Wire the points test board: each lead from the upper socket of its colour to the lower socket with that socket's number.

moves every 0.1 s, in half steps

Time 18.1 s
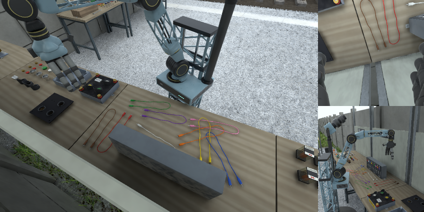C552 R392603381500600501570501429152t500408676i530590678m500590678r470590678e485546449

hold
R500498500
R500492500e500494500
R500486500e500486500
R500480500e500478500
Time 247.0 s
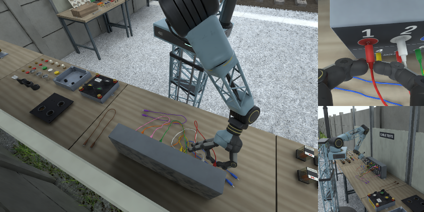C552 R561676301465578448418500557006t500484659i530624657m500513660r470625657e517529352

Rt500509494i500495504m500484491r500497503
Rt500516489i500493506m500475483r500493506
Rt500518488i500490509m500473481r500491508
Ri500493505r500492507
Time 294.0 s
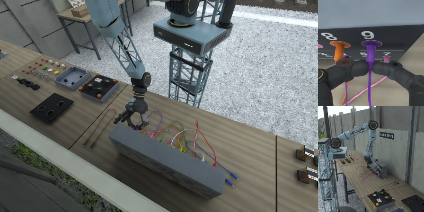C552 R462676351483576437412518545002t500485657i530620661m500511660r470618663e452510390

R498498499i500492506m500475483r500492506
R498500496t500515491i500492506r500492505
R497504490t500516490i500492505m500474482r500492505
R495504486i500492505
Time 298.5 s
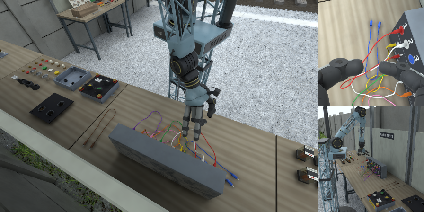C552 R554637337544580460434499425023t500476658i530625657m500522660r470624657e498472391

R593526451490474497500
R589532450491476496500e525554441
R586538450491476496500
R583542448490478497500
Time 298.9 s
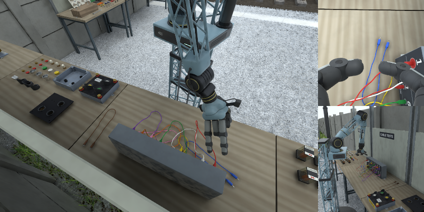C552 R574644327553577464449495414023t500476658i530624657m500522660r470624657e502483378

R579548447491482498500
R575556449492486497500
R572562449494492498500
R566566450e565570449
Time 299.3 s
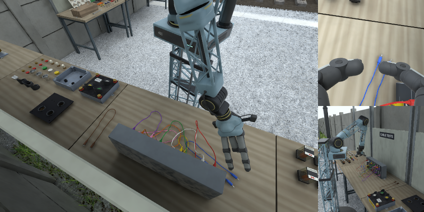C552 R591655316558574466459491409023t500476658i530625657m500522660r470624657e509499366

R561572451e566572453
R555580451e557580455
R541588453e547588458
R533592457e541590463
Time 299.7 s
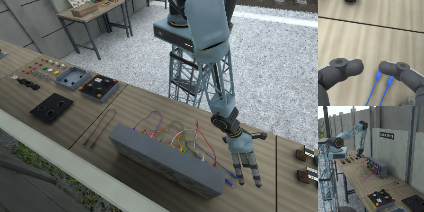C552 R603672305558574466460491409023t500476658i530625657m500522660r470624657e519517356

R518596463e527596468
R503600472e515596474
R481594485e502584481
R467582497
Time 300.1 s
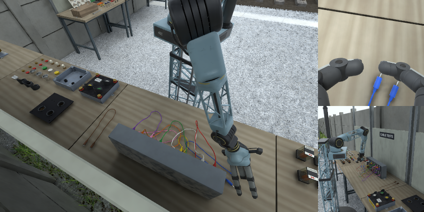C552 R605693299558574466460491409023t500476658i530624657m500522660r470624657e521537350

R461562508
R463542512500502500500
R476522509
R491508506
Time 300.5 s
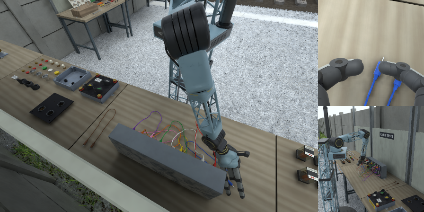C552 R598702301558574466459491409023t500476658i530625657m500522660r470624657e517546349

hold
hold
R495502494
R490508490500498500500
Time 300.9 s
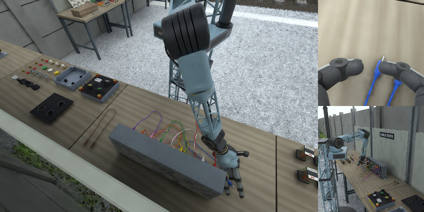C552 R598703300558574466459490409023t500476658i530625657m500522660r470624657e517546349

R487510487
R485510486500498500500
R488512486500496500500
R489516489e476526502
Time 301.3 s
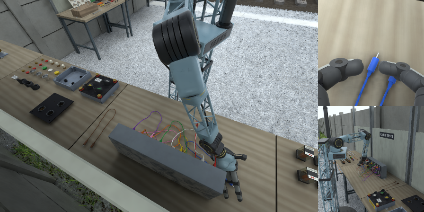C552 R595705298558574467461491408023t500476658i530624657m500522660r470624657e510551350

R492516491
R496520499
R499518502
R497514500t500503500m500498500
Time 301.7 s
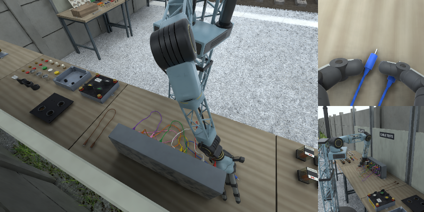C552 R594709297558574467461490408023t500476658i530625657m500522660r470624657e510555350

R500510500t500507500m500495500
R499508502
R499506502m500495500
Rt500503500m500495500
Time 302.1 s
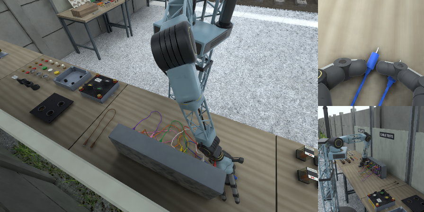C552 R594711296558574467461490408013t500482658i530625657m500518660r470624657e510556350

Rt500498500m500495500
Rm500495500
Rt500501498m500495497r500499501
R502504504t500503498i500498502r500498502
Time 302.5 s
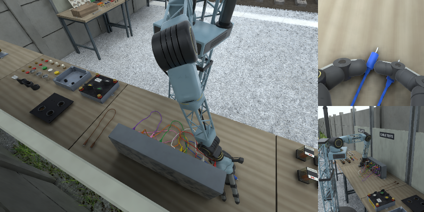C552 R594711296558574467461489409010t500481658i530625657m500514660r470624657e511556349

Rt500504498i500497502m500496497r500497503
R502500504t500503499i500497503m500497499r500496503
R502494507i500498502r500495504
R506484509t500503499i500495504m500496499r500495504
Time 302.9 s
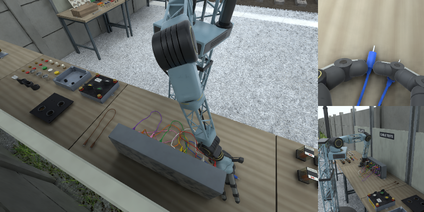C552 R594710297558574467461490409007t500483657i530622660m500513659r470621659e511555349

R511472516t500504499i500497503m500495498
R515462524t500505498m500494497r500496503
R515456529i500500499m500493497r500495504
R515452527t500506497i500499501m500491496r500493505
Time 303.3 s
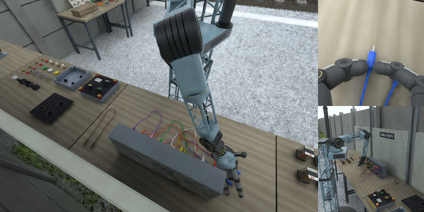C552 R597703301559574467461490409007t500483658i530616664m500513660r470617663e514547350

R508468516i500497502r500493505
R502488507t500507497i500498501m500490495r500492505
Rt500507496i500498501m500489494r500492505
Rt500508496i500499501m500488493r500492505
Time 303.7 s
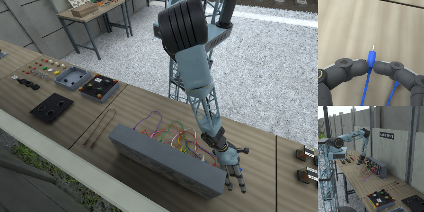C552 R597699303559574467461491408006t500483658i530608670m500513660r470608669e515542350

Ri500501499m500487493r500492504
R502496501r500492504
R502478504498508503500i500502499r500492504
R500452507494518505500
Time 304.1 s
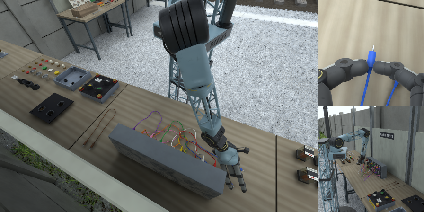C552 R597697303558574466459490409006t500483658i530604673m500513660r470599674e518539350

R499426514491524508500t500509495m500486492
R492410517490528510500t500511494i500503498m500483490e618382533
R485400519490530510500e616378546
R483398525491532511500t500512493i500503498m500481489r500502499
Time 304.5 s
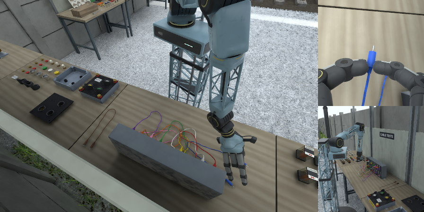C552 R596679306545574451443482420006t500484658i530606671m500513660r470595676e540516356

R481402528490536513500m500481488r500503499
R475410529492536514500t500513492i500504497m500480487r500504498
R472422529492536514500m500479487r500504498
R468432528492536514500i500503498r500502499
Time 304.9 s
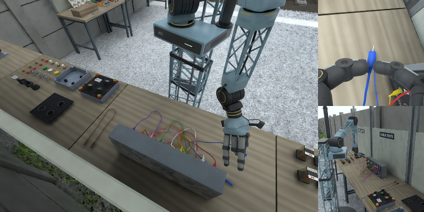C552 R590660312525574438427472438006t500484658i530607671m500513661r470599674e559495370

R462446529493536515500t500514492m500478486e596448569
R461456528493536515500e591462565
R457468527495536516500t500515491i500502499m500477485r500499501
R451480525495536516500t500515490m500476484r500498501
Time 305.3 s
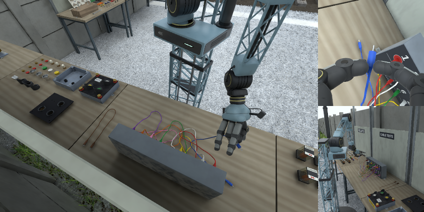C552 R581651317501572431417462459006t500484659i530610669m500513661r470600674e576487382

R447494523495536516500
R446504521497536518500t500516489i500499501m500475482r500497501
R443516519498536516500
R438528515498536516500i500498501m500474482r500498501
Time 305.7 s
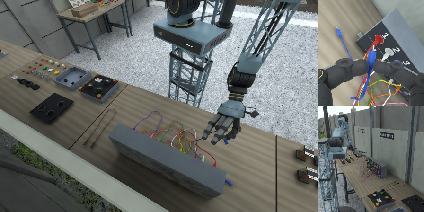C552 R569651322476569432414452481006t500484659i530610669m500513661r470597675e589489387

R433538509499536517500
R432548503499536517500e557570491
R430556499501536516500
R428562495501536516500r500498501
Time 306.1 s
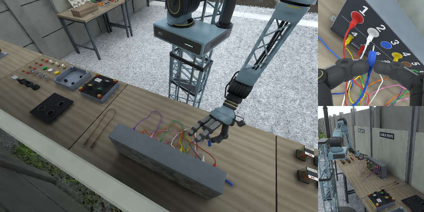C552 R554660322452565441418443504006t500484659i530603673m500513661r470596676e599503385

R433560486502534514500
R442554481503528512500
R455540476501524511500
R467526477501518508500t500514491i500504497m500478486r500498501
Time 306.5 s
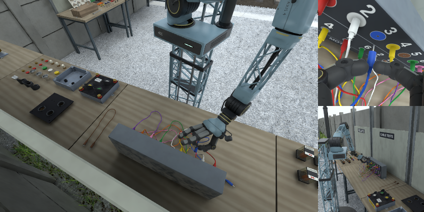C552 R541671319435560454426435520006t500484659i530603673m500513661r470595676e599518377

R484514485502510504500t500511493i500502498m500483489r500496502
R494504495t500508495i500503498m500487492e502510497
Rt500509495i500505497m500486492r500499500e508504503
Rr500501499
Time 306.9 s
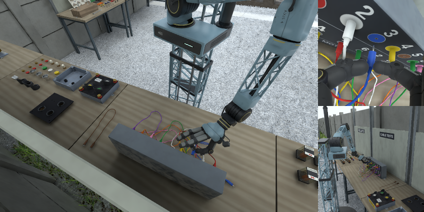C552 R539673317432559458429434523006t500484659i530601675m500513661r470591678e598521375

hold
Ri500504497r500502499
hold
hold
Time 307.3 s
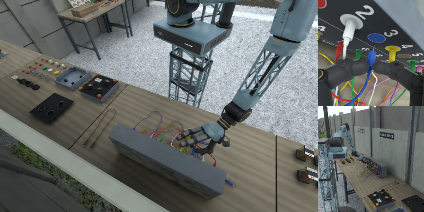C552 R539673317432559457429434523006t500484659i530603673m500513661r470593677e598521375

R498498496
R493498492
R492498491
R492498491t500511494i500506496m500484491r500502499
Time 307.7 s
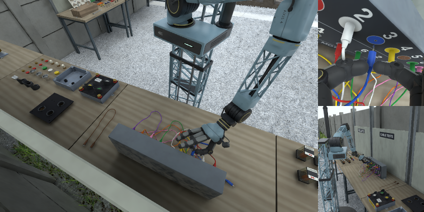C552 R538673316432559458429434522006t500484659i530601674m500513661r470593677e597521374

R493498490t500512493m500481489
R494500491t500514492m500479487
R494500491t500515490i500506496m500476484
R494498491t500517489m500474482
